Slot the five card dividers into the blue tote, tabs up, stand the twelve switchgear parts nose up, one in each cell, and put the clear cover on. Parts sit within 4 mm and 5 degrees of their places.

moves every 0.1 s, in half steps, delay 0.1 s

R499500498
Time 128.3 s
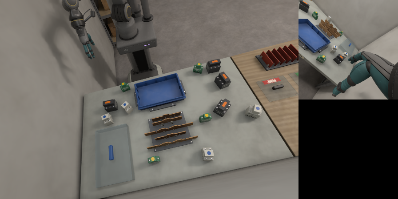C561 R403626398500600500513500401081t513490603i518589604m503590605e436565489

B502502500
B506508501
B513517502
B519526503
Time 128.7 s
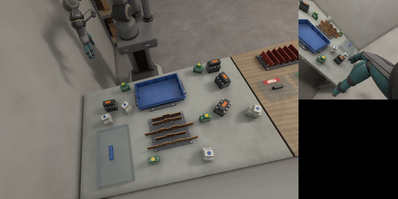C561 R405626397500600500513500401081t513490603i518589604m503590605e437565488

B525534503
B530541504
B535546504
B538551505
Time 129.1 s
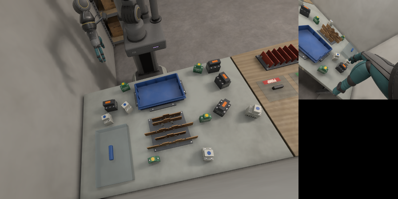C561 R422626387500600500514500401081t513490603i518589604m503590605e452565480

B540554505
B542556505
B542557505
B541556506
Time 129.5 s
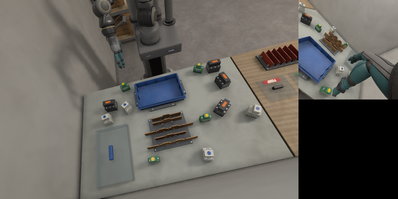C561 R449626373500600500516500401081t513490603i518589604m503590605e476565467

B539553506
B537549505
B534544504
B529539503
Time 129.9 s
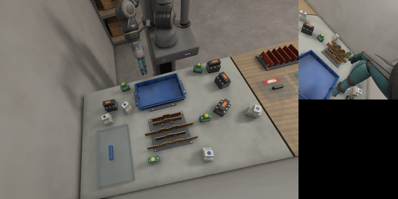C561 R475626360500600500517500401081t513490603i518589604m503590605e501565455

B523532503
B517523502
B511514502
hold
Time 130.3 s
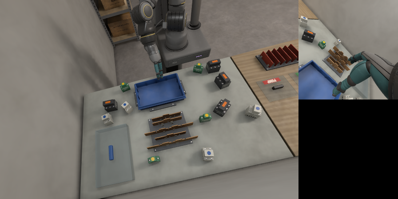C561 R489626353500600500518500402081t513490603i518589604m503590605e516565447

hold
hold
hold
hold
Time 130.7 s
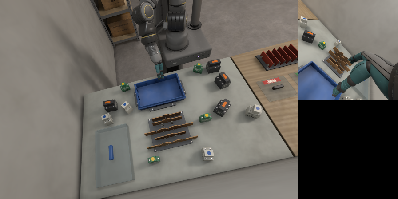C561 R489626353500600500518500402081t513490603i518589604m503590605e518565446

R500510480t500502501i500498501m500497500
R498524460t500508501i500492501m500492500
R498540430t500511501i500489501m500488500
R497552408t500512500i500488500m500488500
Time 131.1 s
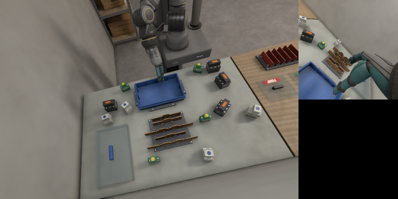C561 R489628349500600500518500402077t513494604i518583606m503585605e517564443

R497562394t500512500i500489500m500488500
R498566388t500512500i500489500m500488500
R498566388t500514500i500488500m500488500
R498566388t500513500i500489500m500488500
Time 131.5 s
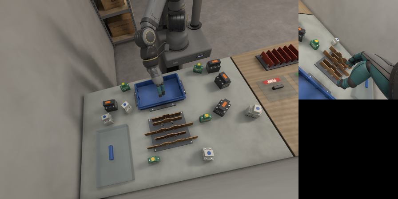C561 R489638332500600501518501402048t513509605i518569606m503569605e514565426

R498566388t500511500i500488500m500488500
R498566388t500509500i500494500m500495500
R498566385t500503500i500494500m500495500
R496566386t500503500m500497500
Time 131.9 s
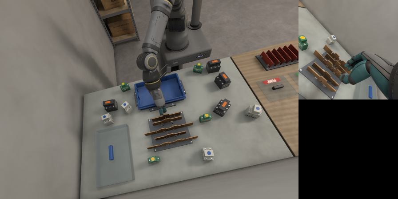C561 R489649314500600501518501402024t513522605i518558606m503558605e511571407

R498566388t501506498i500494498m500496499
R498566388498502501500t500501500i500499500m500498500
R498566392t500506498i500495499m500497499
R498566402t501513496i500491497m500495498
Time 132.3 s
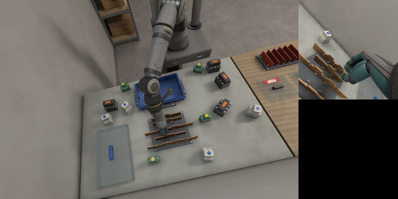C561 R488660295500600501518501402016t513525604i518553605m504554605e508584390

R500564428t500499500i500501500m500501500
R498558457i500505501m500502501
R499538481
R500520493
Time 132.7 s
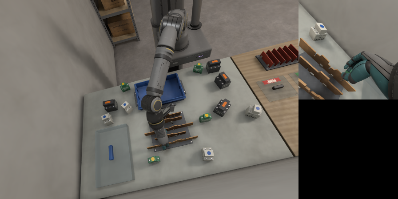C561 R488671283500600501517501402014t513527603i518553605m503554605e506598379

Rt500498501
hold
hold
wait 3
R501512502t500505500i500496500m500495500
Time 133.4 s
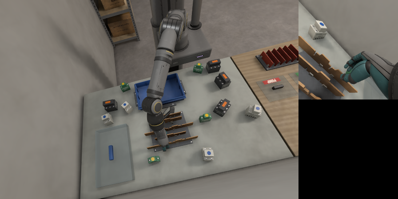C561 R489672283499600500517500402018t513524605i518554605m503554605e506600378

R503524500499500498500
R503534500t500505500i500496500m500495500
R501534502t500505500i500495500m500495500
R500524500t500505500m500495500
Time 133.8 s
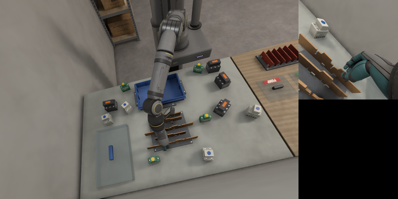C561 R489676283500600500517500402009t513529605i518550605m504549605e505601378

Rt500505500i500495500m500495500
Rt500505500i500495500m500495500
Rt500501500i500495500m500499500
Rt500504499i500499499m500498499
